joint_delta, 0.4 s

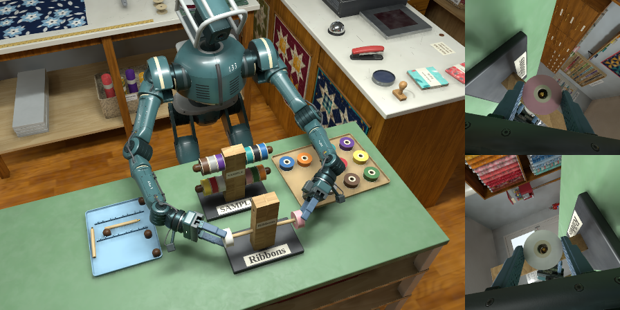R joints 69 27 -50 43 -49 45 21, 745 -171 110, 62 78 -12, -18 -2 -98, 57. L joints 68 15 -34 45 -89 52 60, 746 93 107, 57 -76 -32, 50 1 87, 56. Torso joints 239. Base. Camera 1422 -344 1219, -65 20 -73, 30 95 -1

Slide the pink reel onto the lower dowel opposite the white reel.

R496489486529489464522492 L500479484506484476524492 B500500500
